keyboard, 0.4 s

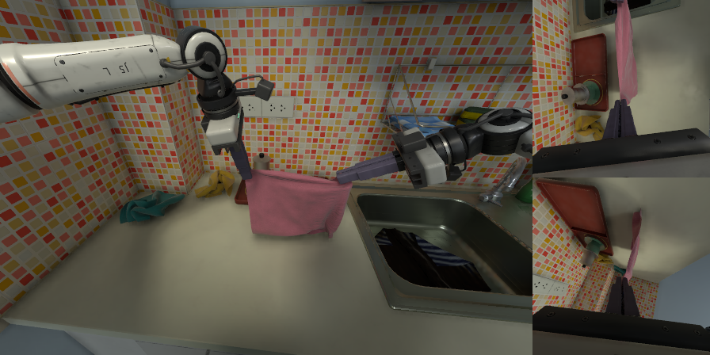R 180 232 384, -81 51 28, -22 18 -96, 2. L -49 235 405, 18 94 28, 2 28 -96, 2. Base. Head 6 31. Camera 453, 0 52 85, 100 0 0

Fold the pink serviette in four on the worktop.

R> a3 f25 s30 k1 L> a3 f26 s29 k1
